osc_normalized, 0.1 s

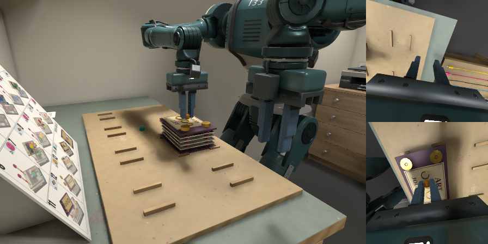R 369 82 904, 1 -1 -100, 100 -1 1, 15. L 366 400 942, 0 0 -100, 1 100 0, 34. Base. Camera 664 649 1097, -42 -85 -32, -90 45 -1

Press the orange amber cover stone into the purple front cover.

[0.000, 0.000, 0.000, 0.000, 0.000, 0.000, 0.87, 0.000, 0.000, 0.000, 0.000, 0.000, 0.000, 0.39, 0.000, 0.000, 0.000]
